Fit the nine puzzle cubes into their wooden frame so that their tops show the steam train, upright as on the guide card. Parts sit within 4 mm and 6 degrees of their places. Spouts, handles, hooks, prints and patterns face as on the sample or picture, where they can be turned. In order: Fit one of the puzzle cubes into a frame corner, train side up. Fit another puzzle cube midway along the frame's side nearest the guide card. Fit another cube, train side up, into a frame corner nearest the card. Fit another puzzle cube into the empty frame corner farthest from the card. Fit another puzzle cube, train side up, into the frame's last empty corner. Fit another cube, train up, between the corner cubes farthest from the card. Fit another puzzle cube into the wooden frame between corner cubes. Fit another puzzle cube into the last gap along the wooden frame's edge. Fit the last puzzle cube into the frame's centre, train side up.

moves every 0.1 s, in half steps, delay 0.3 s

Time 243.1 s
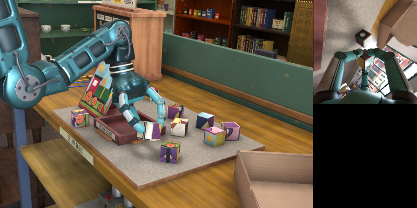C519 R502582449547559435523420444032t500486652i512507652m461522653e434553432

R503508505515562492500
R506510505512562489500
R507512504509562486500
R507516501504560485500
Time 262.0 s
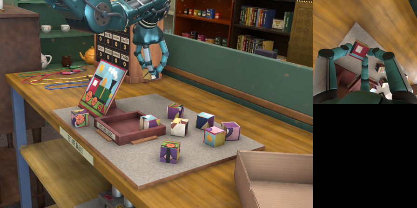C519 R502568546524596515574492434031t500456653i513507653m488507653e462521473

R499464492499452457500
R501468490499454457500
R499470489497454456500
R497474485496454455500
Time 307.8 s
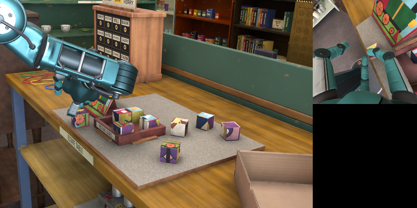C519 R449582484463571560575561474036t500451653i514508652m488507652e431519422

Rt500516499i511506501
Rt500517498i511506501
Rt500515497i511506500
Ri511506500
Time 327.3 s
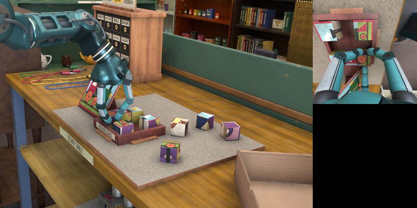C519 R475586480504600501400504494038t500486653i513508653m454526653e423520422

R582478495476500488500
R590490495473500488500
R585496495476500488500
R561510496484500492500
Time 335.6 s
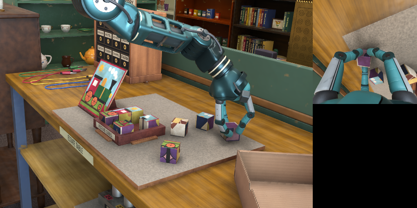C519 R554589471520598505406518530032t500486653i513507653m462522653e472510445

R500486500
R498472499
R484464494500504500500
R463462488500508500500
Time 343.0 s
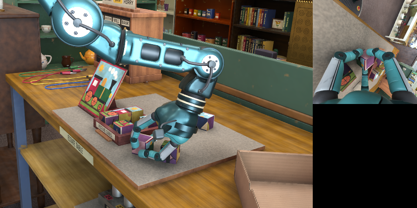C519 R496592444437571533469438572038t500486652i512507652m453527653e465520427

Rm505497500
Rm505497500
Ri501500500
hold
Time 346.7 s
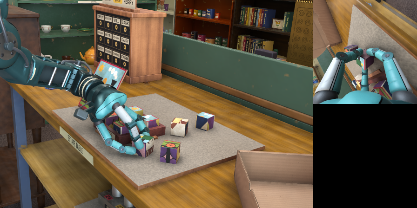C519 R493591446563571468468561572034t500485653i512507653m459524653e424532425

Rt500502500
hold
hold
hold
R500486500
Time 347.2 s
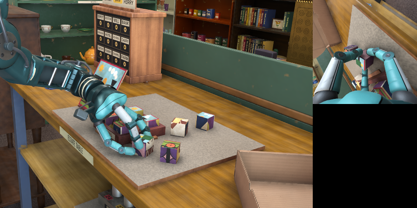C519 R493592446563571468468561572039t500486653i513507653m453527653e424532425

R500470497
R500460497499498507500
R500456497500492516500
R503462503503484531500
R503474505504478545500
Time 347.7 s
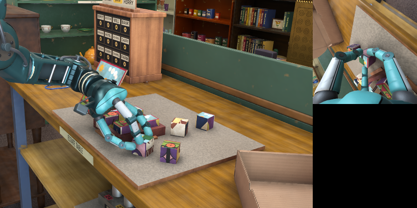C519 R493588446562571468467561572039t500486653i513507653m453527653e423532423

R504484508506472552500
R503490513509468552500
R504492517512466551500
R503496518513466550500
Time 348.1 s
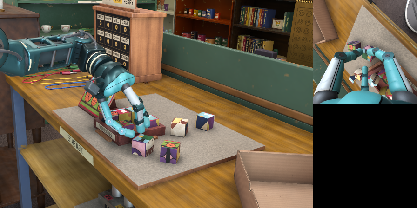C519 R493581447545586477444548568039t500486653i513507653m453527653e421532418

R504500517515468544500
R503504513515474536500
R502510507511484522500
R500516503505492509500
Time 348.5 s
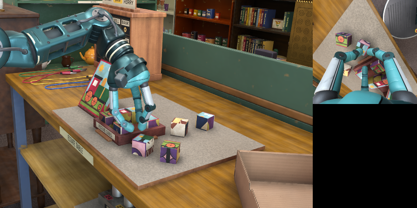C519 R492580451514599493417516554039t500486653i513507653m453527653e422532419

R498512499
hold
R498502499500500500500
hold
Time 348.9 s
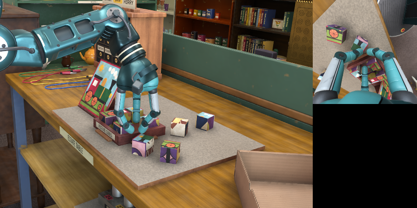C519 R493583453501600500411501545039t500486653i513507653m453527653e424532421

Rt500489500m509495500
R500500500t500489499m511494501
Rt500488500m507496503
Rt500485501m507496503
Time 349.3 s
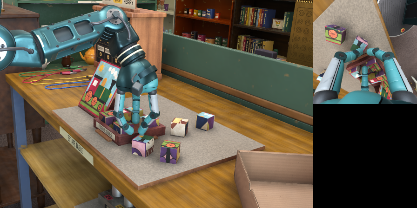C519 R492583452501600500411501545039t500486653i513507653m453527653e424532420

Rt500483501m508495502
Rt500483500m510494500
Rt500483499m511493499
Rt500486499m511493499
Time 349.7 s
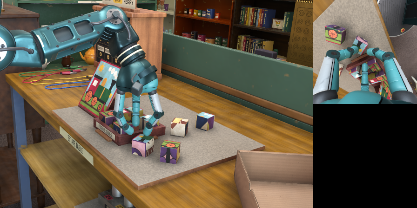C519 R492583452501600500411501545043t500469653i513507653m462522656e424532420

Rm511494499
Rm511494499
Rm511494498
Rm508495498
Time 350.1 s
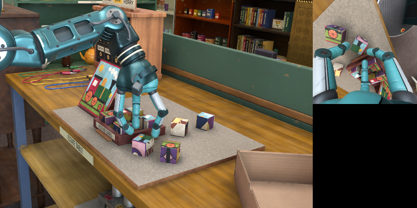C519 R492583452501600500411501545046t500449653i513507653m475514655e424532421

hold
hold
R500506500
R500514500500498503500
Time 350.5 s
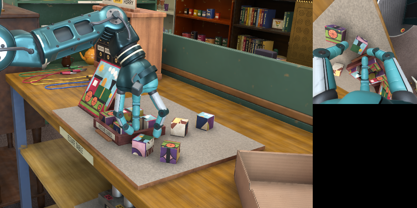C519 R492583452501600500411501545039t500446652i513507653m486508653e424532421

R500522500
R500524500
R500524500
R500518500
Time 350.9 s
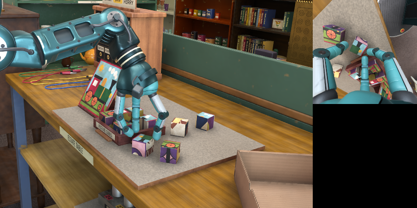C519 R492585452499600500410499544038t500446652i513507653m488507653e424532421

R500510500
hold
hold
hold
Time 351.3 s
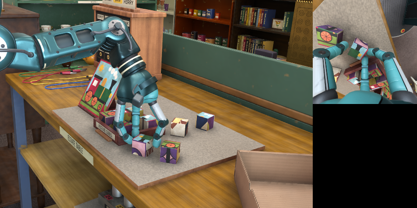C519 R492589452499600500410499544038t500446652i513507653m488507653e424532421

Rt500510500
hold
Rt500509500
Rt500508500
Rt500508500i499500499
Rm501500499
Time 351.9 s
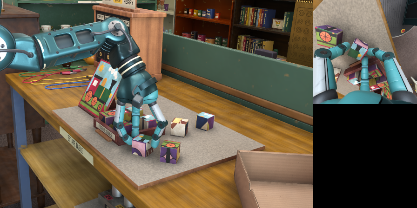C519 R492589452499600500410499544034t500453653i513507653m488507653e424532420

hold
Ri498499498m502499498
Ri497498498
Rm503498498
hold
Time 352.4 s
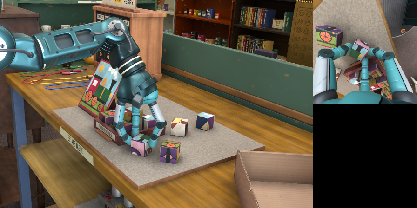C519 R492589452500600500410500544032t500456653i513507653m487507653e424532420

hold
R500486500498502499500
R500474500498508499500
R500468500504524498500
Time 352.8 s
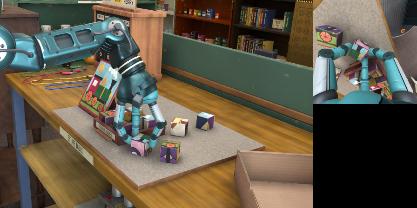C519 R492589452500600500410500544031t500456653i513507652m488507652e424532420

R500470500511540499500
R500474500517552498500
R502478501521558497500
R500480503524560496500
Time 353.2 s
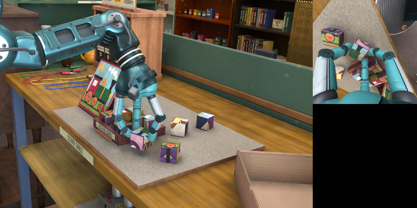C519 R492584452501600502416500555031t500456653i512507652m488507652e424532421

R498484506525560495500
R496488507527560496500
R498490509528560495500
R501490508529560496500
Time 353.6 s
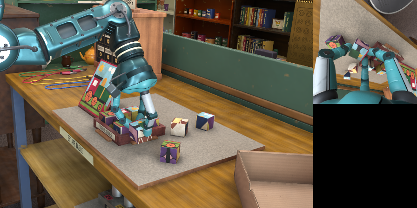C519 R492580453507598517446490583031t500456653i512507652m488507652e425532421

R499492510529560496500
R499492510528560497500
R501492511530560499500
R501492511531560500500
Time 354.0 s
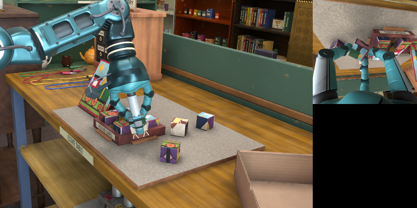C519 R493577455521593530485472595031t500456653i512507652m488507652e423532420

R501494511530560502500
R501494511529560503500
R504492511527560505500
R504492511528560507500
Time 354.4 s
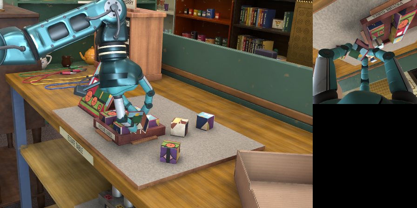C519 R493576458537585537525452584031t500456653i512507652m488507652e421532418

R505492512528560510500
R504494514528560513500
R504494514527560515500
R504494514524560518500
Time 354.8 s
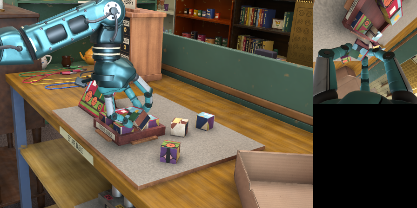C519 R494574461550580534559440554031t500456653i512507652m488507652e420532418

R504492514523558519500
R504492514522558524500
R504494514521558528500
R504494517518556531500
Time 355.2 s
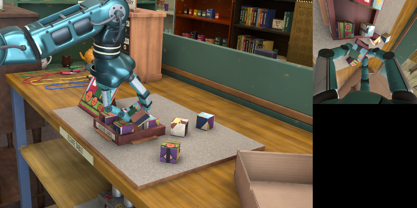C519 R495573463554580526580442512031t500456653i512507652m488507652e421532419

R503494518516554531500
R504494517512554536500
R504496517511554540500
R501500514505550544500
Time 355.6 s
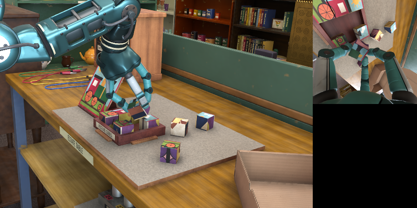C519 R495572467546587517586460469031t500456653i512507652m488507652e427532421

R501506511501548545500
R502512504495542543500
R500518500495536537500
R500522500495526525500
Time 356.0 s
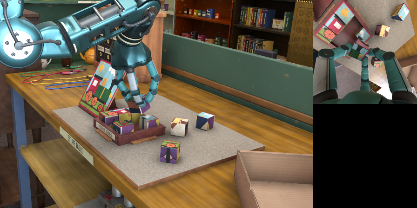C519 R495572470523597508576487436031t500456653i512507652m488507652e436531426

R500522500497518513500
R500514500
hold
R500500500500500500500
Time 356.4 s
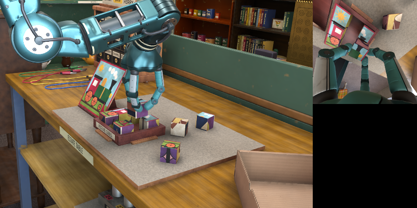C519 R495576470501600502560501420031t500456653i512507652m488507652e444528429

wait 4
R498502499
R497506497502500501500
R497506497
R498504499
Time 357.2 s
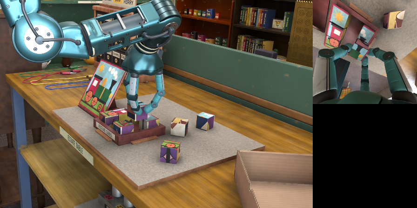C519 R495577470500600501558501419031t500456653i512507652m488507652e445528429

R500510500
R500516500
R500520500
R498524499
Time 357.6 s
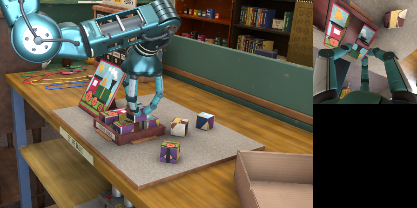C519 R494578470499600502558502419031t500456653i512507652m488507652e444528428

R500524500
R500524500
R500522500
R500520500
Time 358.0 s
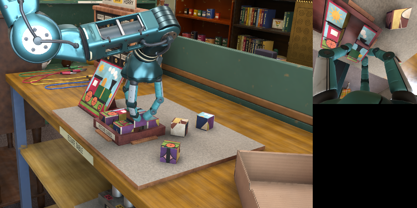C519 R494582470499600502558502419031t500456653i512507652m488507652e444529428

R500516500
R500510500
R501504498
R501502496
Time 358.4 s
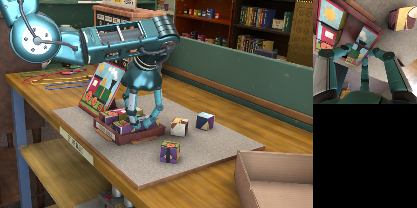C519 R494587470499600502558502419031t500456653i512507652m488507652e444529428

hold
hold
R501500498
hold
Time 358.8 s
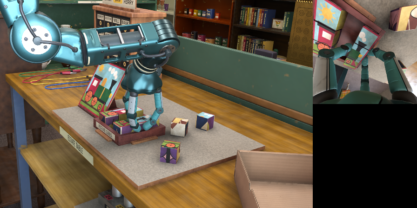C519 R494588469499600502558502419031t500456653i512507652m488507652e444529428

Rt500490500i500500501m500500501
Rt500488501i499499501m501499501
Rt500488500i498499500m503498500
Rt500490499i498499500m501499500
Rt500497499
Rt500501499i500500501m498501500
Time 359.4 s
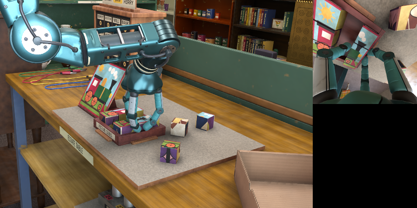C519 R495588469499600502558502419035t500449654i512507652m488507652e444529428

Rt500503500i502501500
Ri503502500
hold
hold
Rm500500501
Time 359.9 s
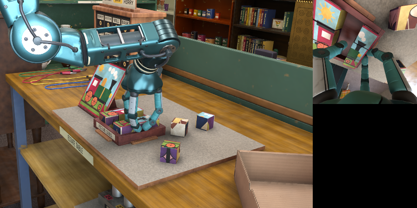C519 R495588469499600502558502419038t500443653i511506653m489507652e444529428

Ri500500501
Ri499499501
hold
R501502498m499501501
R501500498i499499499
R501490498m498501500
R501480498
R501482498t500501500i501500500m500500499
